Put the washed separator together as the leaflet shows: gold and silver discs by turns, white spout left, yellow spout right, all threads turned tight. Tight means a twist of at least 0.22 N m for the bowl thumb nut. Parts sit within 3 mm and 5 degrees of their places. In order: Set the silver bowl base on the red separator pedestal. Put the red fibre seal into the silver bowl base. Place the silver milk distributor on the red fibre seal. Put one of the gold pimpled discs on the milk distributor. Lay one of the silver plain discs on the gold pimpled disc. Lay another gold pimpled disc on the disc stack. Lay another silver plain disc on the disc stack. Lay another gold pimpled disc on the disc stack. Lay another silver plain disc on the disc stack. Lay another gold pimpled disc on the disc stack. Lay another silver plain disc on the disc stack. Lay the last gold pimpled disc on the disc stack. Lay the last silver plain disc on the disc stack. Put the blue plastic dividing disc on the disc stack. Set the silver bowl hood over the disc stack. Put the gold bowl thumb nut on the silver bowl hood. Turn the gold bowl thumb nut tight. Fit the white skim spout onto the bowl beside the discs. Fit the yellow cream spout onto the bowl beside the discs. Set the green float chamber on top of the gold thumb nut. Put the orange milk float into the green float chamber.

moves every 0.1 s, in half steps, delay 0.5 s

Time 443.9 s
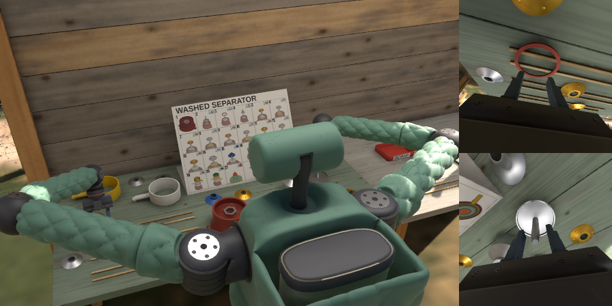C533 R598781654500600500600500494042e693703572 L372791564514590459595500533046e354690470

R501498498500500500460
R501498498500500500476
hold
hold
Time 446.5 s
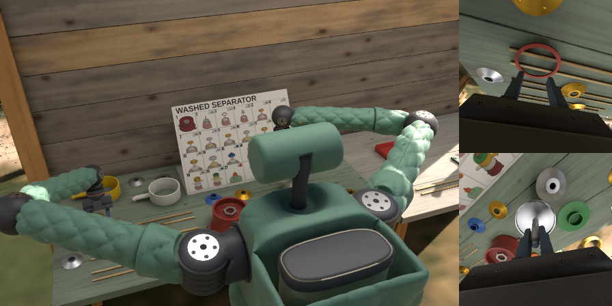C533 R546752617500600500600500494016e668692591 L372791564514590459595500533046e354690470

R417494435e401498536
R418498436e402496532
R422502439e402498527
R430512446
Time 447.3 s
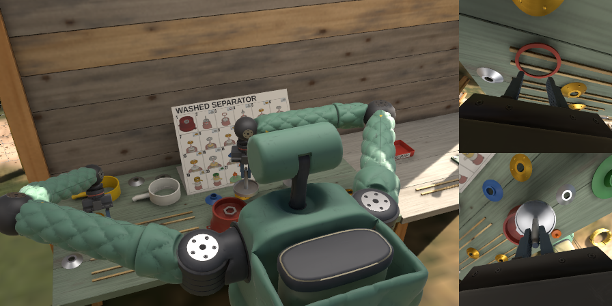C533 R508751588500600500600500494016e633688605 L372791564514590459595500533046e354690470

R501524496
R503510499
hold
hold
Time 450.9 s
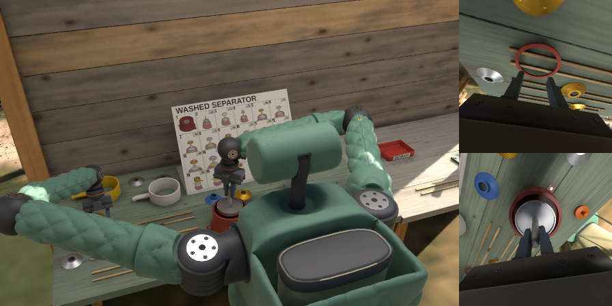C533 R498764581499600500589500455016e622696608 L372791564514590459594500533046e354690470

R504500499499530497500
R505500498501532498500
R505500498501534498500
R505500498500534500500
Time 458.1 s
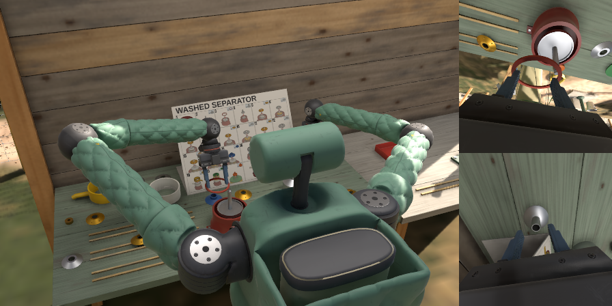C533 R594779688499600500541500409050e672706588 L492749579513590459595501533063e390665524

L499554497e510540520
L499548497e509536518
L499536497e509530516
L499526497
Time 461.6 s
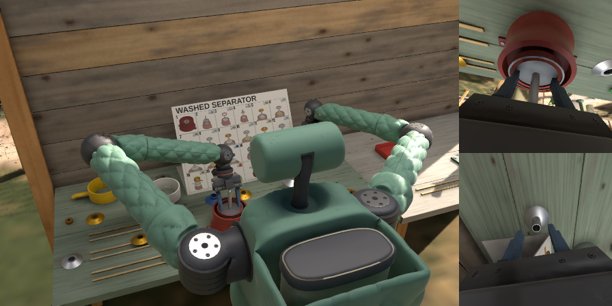C533 R594779688499600500541500409050e672705589 L499779580514590459595500533055e396681535

L499478497500500500519
hold
L499494497
hold
L499500497
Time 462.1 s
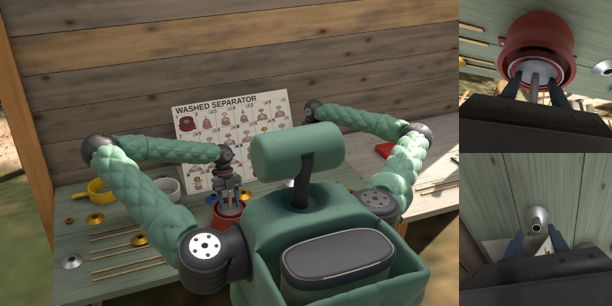C533 R593779688499600500541500409050e672705589 L499778580514590458595500533053e396680534

L499504497
L499508497
L499510497e513510513
L499508497
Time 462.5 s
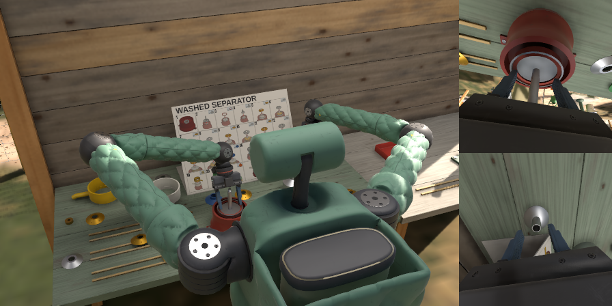C533 R594779688499600500541500409050e672705589 L499777580514590458595500533072e395680534

hold
hold
hold
R495516496 L501500498502500501480
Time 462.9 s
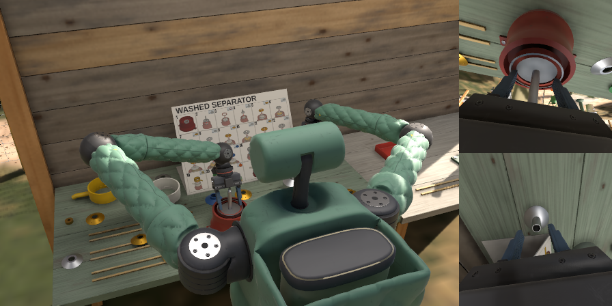C533 R593779688499600500541500409050e672705589 L499778580514590458595500533072e396680534

R494534494 L501496498
R496544494
R499542497
R501534498 L499496496
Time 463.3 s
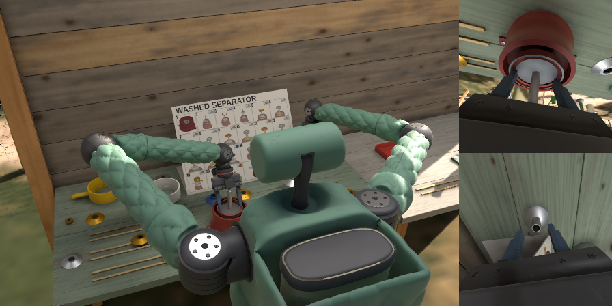C533 R594779688499600500541500409050e672706589 L499778580514590458595500532072e396680534

R501520498502500501463 L499492496
R499510496 L499470497
L499444497
L497418497502506501500e504466495
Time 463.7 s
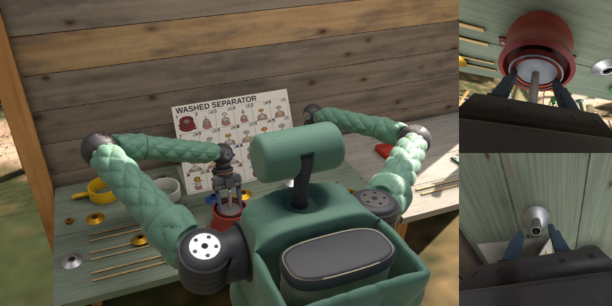C533 R593787688499600500541500409050e671709589 L499778580514590459595500532072e396679535

L497404497504514501500e508454494
L498398499508524503500e512448496
L493408495512530502540e511454493
L472436478512532502540
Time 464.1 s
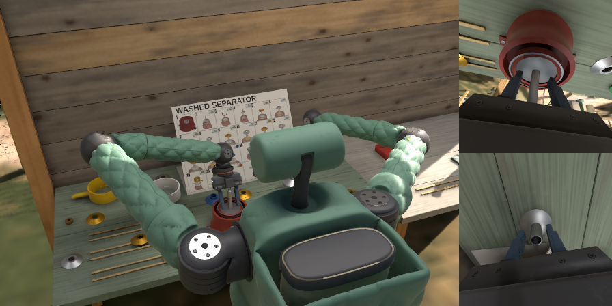C533 R593792688499600500541501409023e671711589 L499775580514590459595500532052e395677533

R499492497 L447468458512534502540
R498472495e486492510 L434504447513534500534
R499446491500498500500 L429528444513534500500
R503420473500488500500 L431544442513534500500e449522453
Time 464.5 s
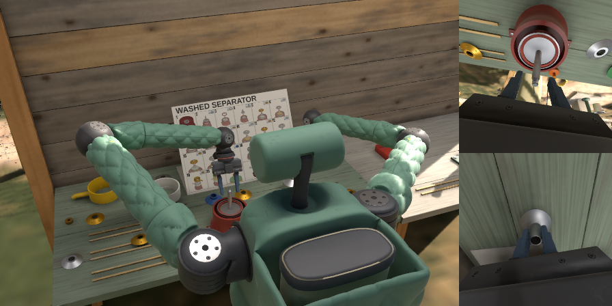C533 R593792688499600500541501409023e671711589 L498755580508592462598500520052e396665530

R508410452500474500500 L436548446513534498500e454526455
R511416430500466500500 L440548447511534498500e453534452
R513430413500464500500 L438550447511534498500e449540444
R514442405498464499500 L437550449512534496500e449540438
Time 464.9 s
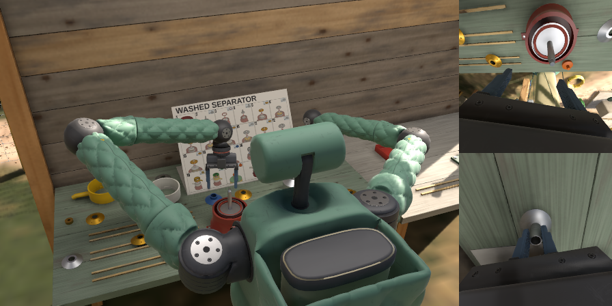C533 R593787687499600500542501409023e672708589 L485752571498596471600500492096e385664518

R512452398498462499500 L437552449512534496500e451542434
R504458396498462499500 L439550449512532496500e451542428
R497462393500462500500 L438552447511534493500e450544417
R479464395500462500500 L438552447511534493500e452548412
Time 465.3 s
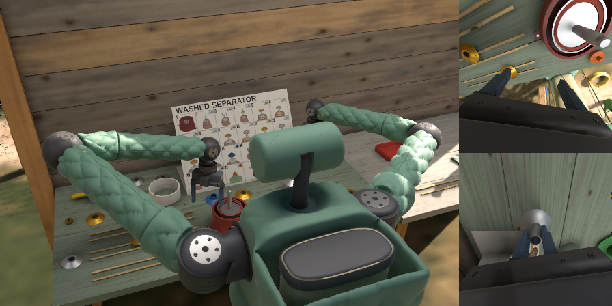C533 R595770674499600501561501421023e683702581 L472763560493598481594500467096e374669506

R461464400498462499500 L439550449511532493500e459544410
R442468404498462499500 L444546453509530493500e465540412
R433472413498462499500 L455538459506526494500e473534425
R422474418500462500500 L464530469504516495500e482526443
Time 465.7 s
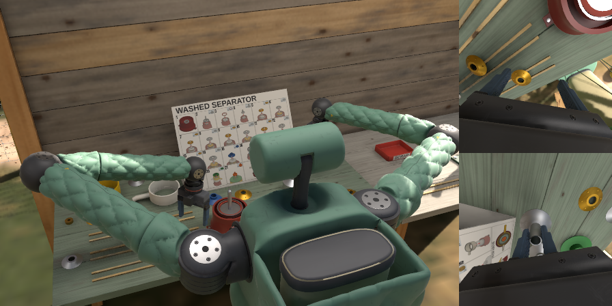C533 R597762655499600501578501438023e694699571 L461773550494599491585500448096e362677488

R417474423500462500500 L474520476503508499500
R412476429500462500500 L486510487
R410478435498464499500
R410480437498468499500e432488555
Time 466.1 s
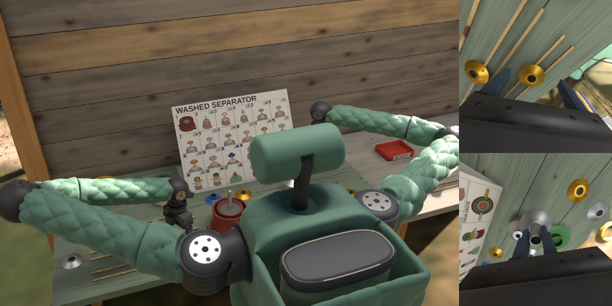C533 R588756635500600501592501461023e696697569 L448784540498600498571500429096e354686468

R406480440499476502500e433486553
R404478441501486503500e422488555
R405480444e420490555
R406484446e411488554
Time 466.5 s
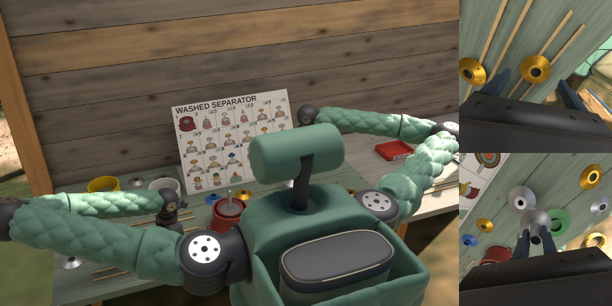C533 R568751618500600500600500491023e688696577 L444788536499600500566501425096e353688462

R402482447
R403482450
R405484450
R405484450e392490543
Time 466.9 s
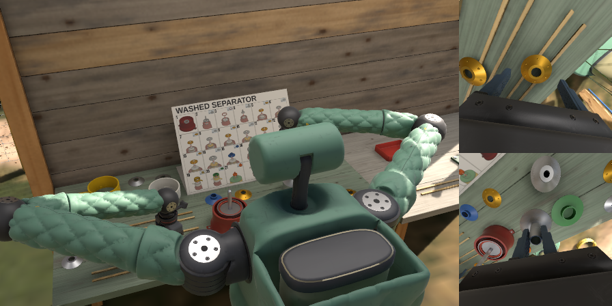C533 R548747606499600501600501503023e673693588 L444788536499600500567501425096e353688462

R406484448e390484538
R413486453
R424490457
R438494466
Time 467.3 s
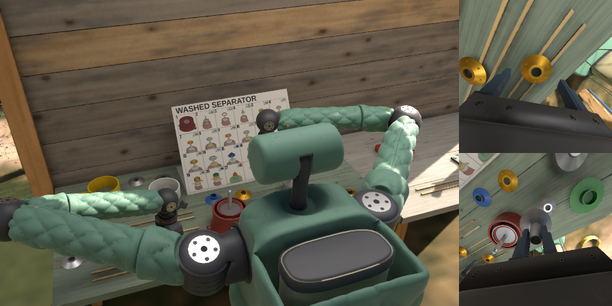C533 R529745597500600501600500503023e653690598 L444788536499600500567501425096e353688462

R450500472
R467504480
R479508486
R492504493
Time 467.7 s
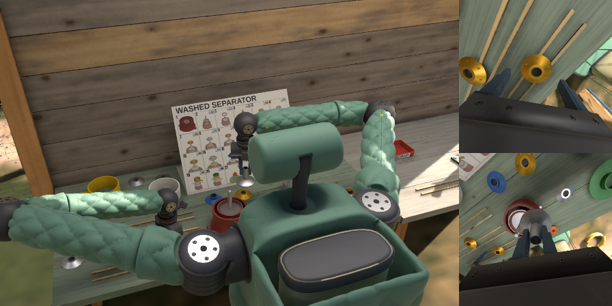C533 R509742587500600501600500503023e633687605 L444788536499600500567500425096e353688462

hold
hold
hold
hold
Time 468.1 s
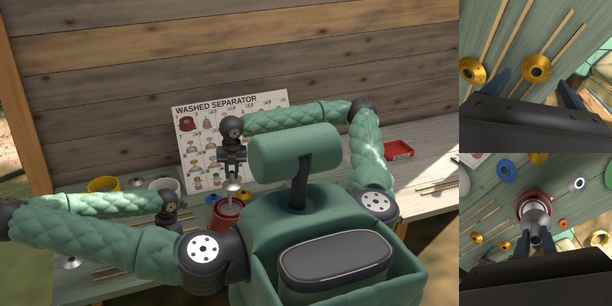C533 R499743582499600501600501503023e623688607 L444788536499600500567501425096e353688462

hold
hold
R504498499 L504498499
R506498500
hold
